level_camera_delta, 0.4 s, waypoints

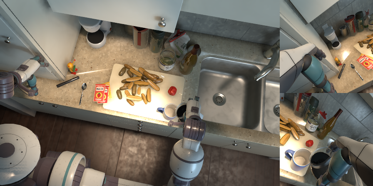R 270 1219 254, 7 100 -1, 31 -1 95, 101, tips 22 -4 153, 29 118 155, 5 117 155. L -441 1048 382, 0 100 0, -19 0 -98, 119, tips 21 14 152, 30 -130 154, 6 -130 154. Camera 1379, 1 96 29, 100 -2 0

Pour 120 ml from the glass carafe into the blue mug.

R497497501494500482485t500518502i500487501m501495500 L500500500
